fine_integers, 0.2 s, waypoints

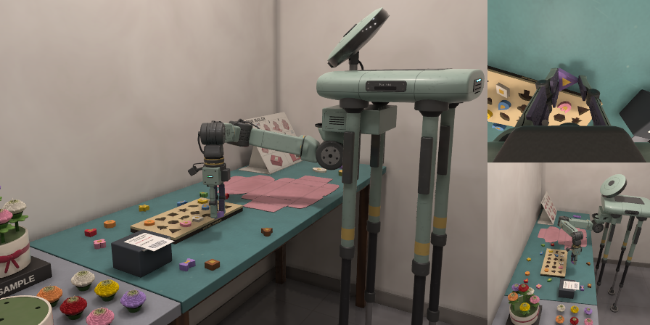R 421 459 885, 0 0 -100, -34 94 0, 34. Base. Camera -411 1501 1331, 56 -80 -22, -82 -56 -2
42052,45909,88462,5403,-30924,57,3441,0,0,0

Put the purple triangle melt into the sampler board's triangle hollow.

46941,50082,88862,6747,-30660,58,3030,-16,7,-1
